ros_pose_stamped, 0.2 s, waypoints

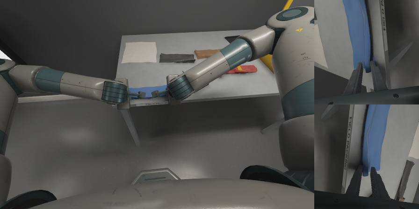R 564 -113 877, 62 0 -79, 79 0 62, 22. L 564 105 877, 61 0 -79, -79 -1 -61, 22. Base. Head -6 54. Camera 129 -7 1385, 58 -6 -82, -10 -100 0
right_pose: {position: {x: 0.5643, y: -0.1131, z: 0.8770}, orientation: {x: 0.667, y: 0.670, z: 0.231, w: 0.230}}
right_gripper: {position: 0.0224}
left_pose: {position: {x: 0.5637, y: 0.1050, z: 0.8768}, orientation: {x: -0.671, y: 0.666, z: -0.230, w: 0.229}}
left_gripper: {position: 0.0221}
base: {forward: 0.0000, left: 0.0000, turn_left: 0.000}
head: {pan: -0.099, tilt: 0.949}

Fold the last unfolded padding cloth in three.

right_pose: {position: {x: 0.5464, y: -0.1132, z: 0.8847}, orientation: {x: 0.668, y: 0.671, z: 0.228, w: 0.226}}
left_pose: {position: {x: 0.5468, y: 0.1047, z: 0.8845}, orientation: {x: -0.672, y: 0.667, z: -0.227, w: 0.226}}
base: {forward: 0.0000, left: 0.0001, turn_left: 0.000}
